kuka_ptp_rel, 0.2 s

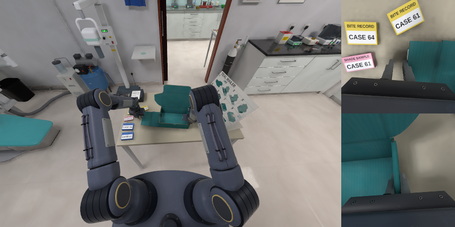R joints -25 68 -33 95 -36 -10 54, 598 -142 25, 53 4 -85, -5 -100 -7, 9. L joints 8 62 -2 73 -28 35 8, 614 254 25, 17 -2 -98, -5 -100 1, 22. Torso joints 583. Base. Head 0 52. Camera 48 1 791, 62 0 -78, 0 -100 0

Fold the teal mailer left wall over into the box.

R: PTP_REL {A1 -1.91, A2 1.09, A3 -1.23, A4 -0.66, A5 1.31, A6 2.33, A7 -0.23}
R: GRIP(0.0)
L: PTP_REL {A1 4.38, A2 -1.65, A3 6.19, A4 -0.25, A5 3.91, A6 2.55, A7 -4.74}
L: GRIP(23.5)
SET_base({forward 0.0, left 0.1, turn_left 0.05})
